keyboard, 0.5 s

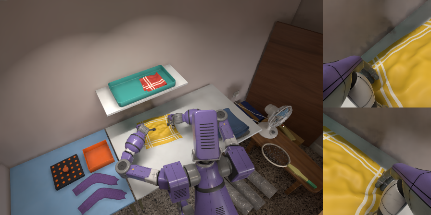R 34 1313 1004, 0 100 1, -35 -1 94, 60, tips 15 9 124, 21 83 125, 4 84 125, -13 84 122. L -192 1313 919, -1 100 2, 35 3 -94, 61, tips 15 -9 124, 21 -85 125, 4 -84 125, -12 -85 122. Base. Camera 1329, -3 74 67, 100 3 0

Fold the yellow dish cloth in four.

R> a2 w6 x17 thumb 1 9 0 index 0 -6 0 middle 0 -6 0 ring 0 -7 0 L> a3 f1 w6 x17 thumb 0 -10 0 index 0 7 0 middle 0 3 0 ring 0 7 0
